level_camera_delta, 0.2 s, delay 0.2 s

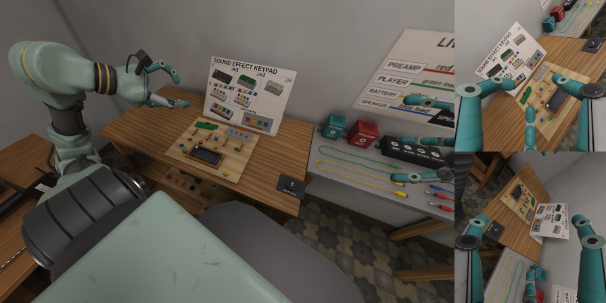R 359 229 223, -66 49 57, 42 -40 82, 142, tips 0 -82 147, 71 41 147, -71 41 147. L -144 241 415, 68 51 53, 58 8 -81, 64, tips 0 48 147, 31 -18 138, -31 -18 138. Base. Camera 570, 0 76 65, 100 0 0

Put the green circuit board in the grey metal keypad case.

R500499498 L499498498500500500471t500480486i489506495m511506495
